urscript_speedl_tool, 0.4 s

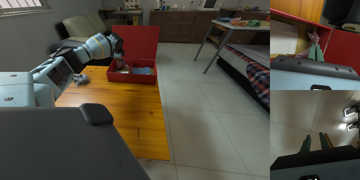R 341 529 -146, -3 100 6, -91 0 -41, 30. L -129 364 730, -5 86 51, 7 -50 86, 3. Base. Head 50 45. Camera 1015, 0 71 71, 100 0 0

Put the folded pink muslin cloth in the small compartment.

speedl(in_tool([0.000, 0.000, 0.000, 0.00, 0.00, 0.00]), a=5) # right
rq_move(186) # right
speedl(in_tool([0.016, -0.035, -0.006, -0.07, -0.11, -0.01]), a=5) # left
rq_move(254) # left
set_base([0.000, 0.000, 0.000])
set_head([0.00, 0.00])
